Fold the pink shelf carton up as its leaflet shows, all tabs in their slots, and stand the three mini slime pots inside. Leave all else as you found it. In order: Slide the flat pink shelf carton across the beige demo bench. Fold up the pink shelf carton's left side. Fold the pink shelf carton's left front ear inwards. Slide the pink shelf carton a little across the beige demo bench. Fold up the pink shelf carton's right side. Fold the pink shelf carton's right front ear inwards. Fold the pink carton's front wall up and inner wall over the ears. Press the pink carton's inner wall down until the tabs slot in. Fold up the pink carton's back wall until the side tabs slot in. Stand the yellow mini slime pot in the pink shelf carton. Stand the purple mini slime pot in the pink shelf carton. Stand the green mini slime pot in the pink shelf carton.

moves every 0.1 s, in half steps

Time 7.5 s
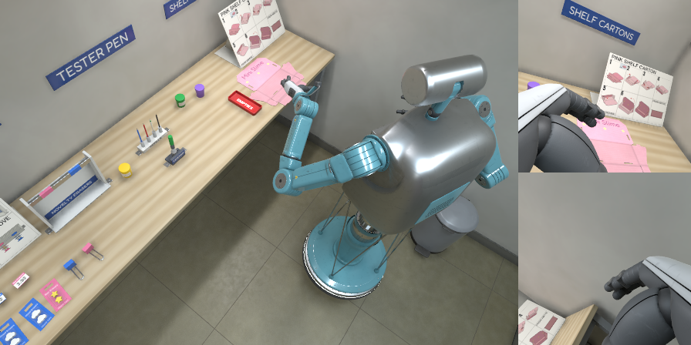C558 R679795532411498545545504589096t515488623i521606624m504606625e732775425 L552758522547545575585498448096t515512623i521394624m504394625e537777411

L466458559487518532500
L466462559487518532500
L468466560487518530500
L470474560487518530500
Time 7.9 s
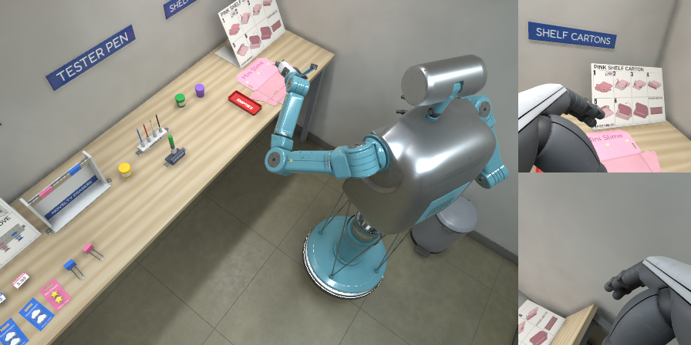C558 R679795532411498545545504589096t515488623i521606624m504606625e732775425 L545751534544563564577510437096t515512623i521394624m504394625e529763425

L468482562487518532500
L468490562487518532500
L470498560487518532500
L470512560487518532500
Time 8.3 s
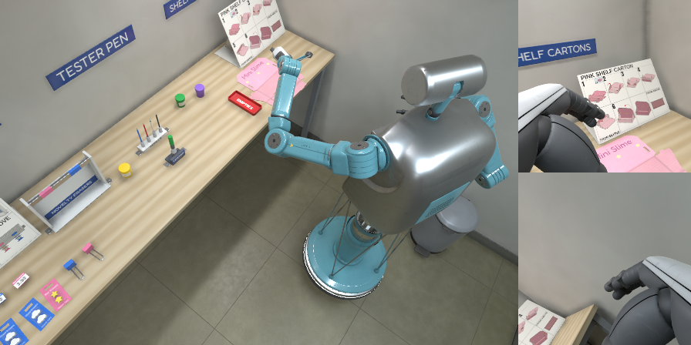C558 R679795532411498545545504589096t515488623i521606624m504606625e732775425 L538750547536578551564519426096t515512623i521394624m504394625e528752437

L472524560487518532500
L472538558487518530500
L473544552489516529500
L479540541492512523500
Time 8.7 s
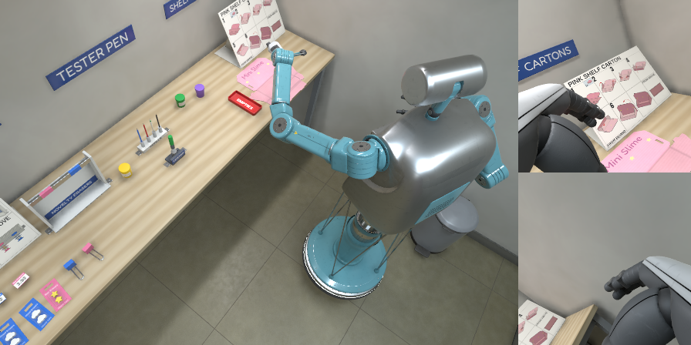C558 R679795532411498545545504589096t515488623i521606624m504606625e732775425 L532758558524589540549524416096t515512623i521394624m504394625e533744447

L487530528494508515500
L494518513497504508500
hold
hold
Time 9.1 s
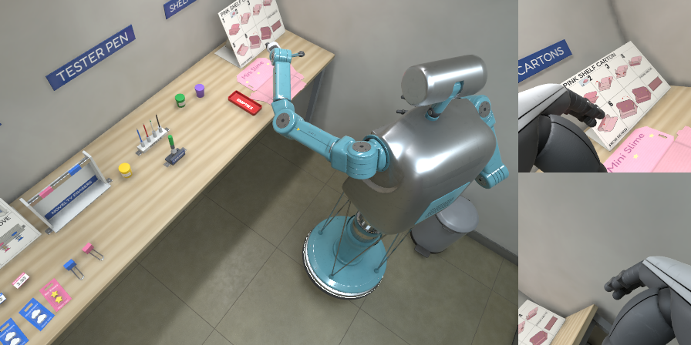C558 R679795532411498545545504589096t515488623i521606624m504606625e732775425 L531761560520591537546525414096t515512623i521394624m504394625e535742451

L500500500
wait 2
R495502503
R488508510498500500500
R481514517496502499500
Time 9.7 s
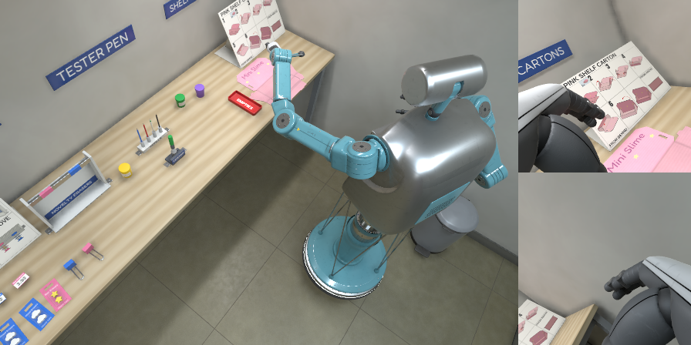C558 R678796533411498545545504589096t515488623i521606624m504606625e732776426 L531761560520591537546525415096t515512623i521394624m504394625e535742451

R472518524496502497500
R461522530494500497500
R449524538494498497500
R438526543492498497500
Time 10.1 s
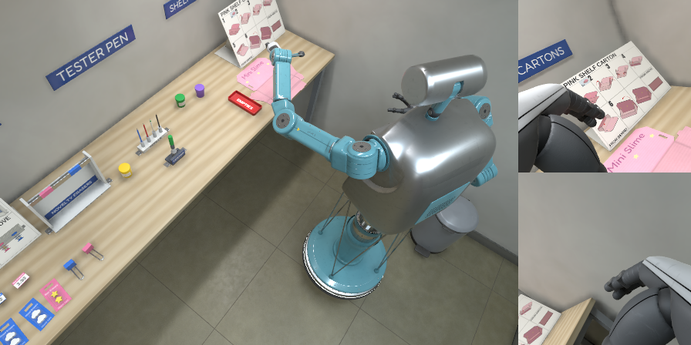C558 R670800539411501546545507589096t515488623i521606624m504606625e726782431 L531761560520591537546525415096t515512623i521394624m504394625e535742451

R426524547491496494500
R413522549491494492500
R400518553491490491500
R386510553492488489500
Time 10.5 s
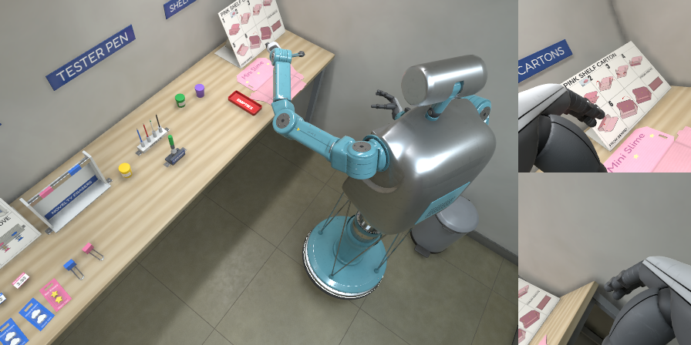C558 R652805549409507541542510590096t515488623i521606624m504606625e717790444 L531761560520591537546525415096t515512623i521394624m504394625e535742451

R374502551494484487500e432526580
R365492547495480483500e427518586
R358480542497474481500e426508593
R356468538500472478500
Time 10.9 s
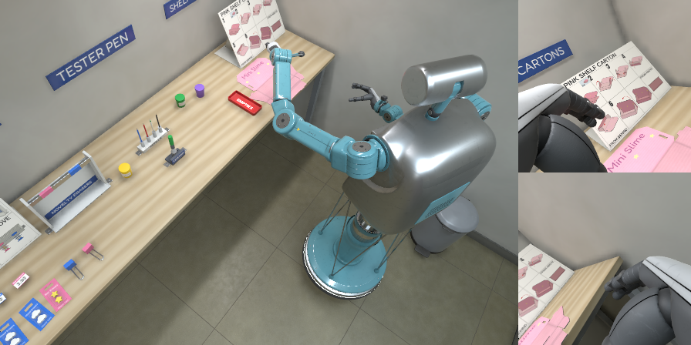C558 R624804559406519528530509595096t515488623i521606624m504606625e702794462 L531761560520591537546525415096t515512623i521394624m504394625e535742451

R355458529502470474500
R358448524507470471500e424478597
R366442517509468469500e422468593
R375436510511468467500e425456589
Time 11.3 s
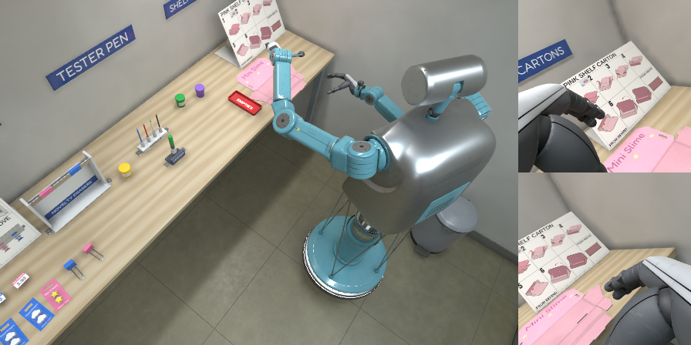C558 R594795563407537508509501600096t515488623i521606624m504606625e686789482 L531761560520591537546525415096t515512623i521394624m504394625e535742451

R388430504516470464500e431446586
R403428501518470462500e434440581
R417428499518472462500e440434573
R429430499520476463500e445430564
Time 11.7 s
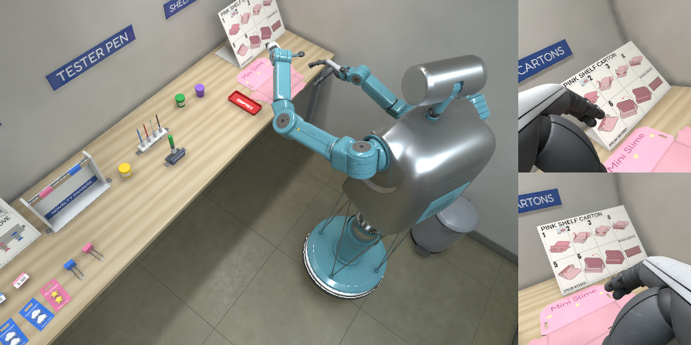C558 R573782563420560495487490599096t515488623i521606624m504606625e672777499 L531761560520591537546525415096t515512623i521394624m504394625e535742451

R443430499522478465500
R458434499522482465500
R467438501520484467500
R476442500519488469500
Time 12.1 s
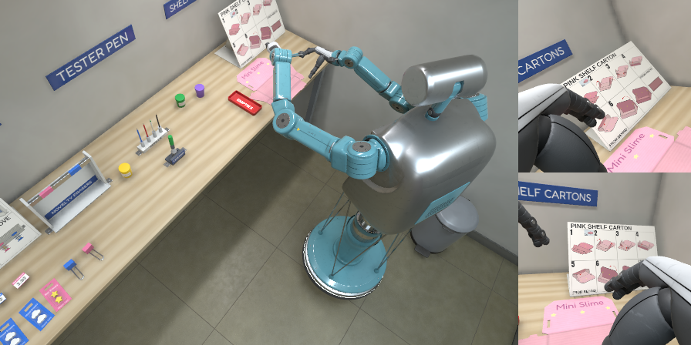C558 R564769563438579496469480593096t515488623i521606624m504606625e662762509 L531761560520591537546525415096t515512623i521394624m504394625e535742451

R484448501519490473500e475440528
R489454502516492476500e482446523
R495462503511494482500e485454518
R498468502508496485500e488466512
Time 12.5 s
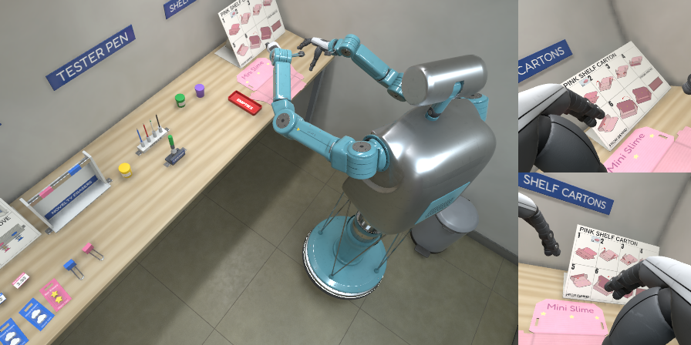C558 R562759563453588503460476589096t515488623i521606624m504606625e657751514 L531761560520591537546525415096t515512623i521394624m504394625e535742451

R498478502508498489500
R500488502
R500494502502500498500
hold
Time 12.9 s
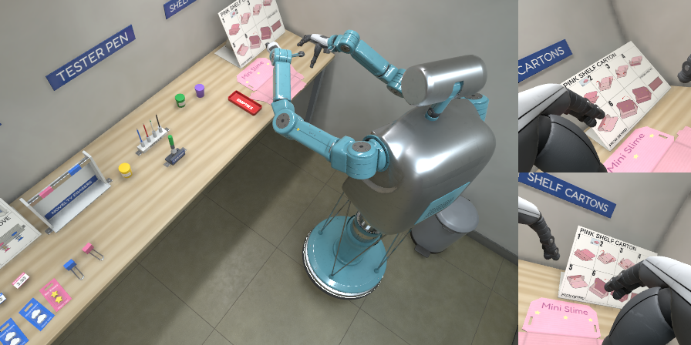C558 R562756564458591506458475587096t515488623i521606624m504606625e656748515 L531761560520591537546525415096t515512623i521394624m504394625e535742451

hold
Rt512494498i501507497m500509499
Rt513490496i502507497m500516495
Rt513492496i502506497m500516495
